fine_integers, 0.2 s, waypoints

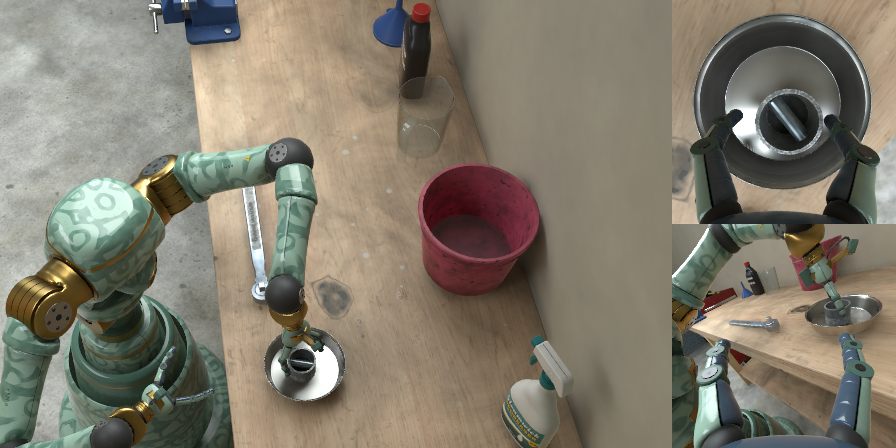R 341 -99 112, 13 99 -7, 96 -14 -24, 83, tips 0 -50 96, 0 49 97. L 468 58 51, 31 -8 -95, -26 -97 0, 65, tips 0 38 96, 0 -38 97. Camera 895 -532 1567, -30 47 -83, 82 58 3
34122,-9940,11170,-14547,-9910,-10886,8320,0,-4950,9645,0,4899,9687,46797,5791,5083,30309,-4012,4941,6544,0,3820,9635,0,-3814,9713

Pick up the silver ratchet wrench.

34127,-9926,11495,-14548,-9921,-10893,8320,0,-4950,9645,0,4898,9687,46745,5788,5459,30309,-4016,4945,6572,0,3883,9638,0,-3874,9695
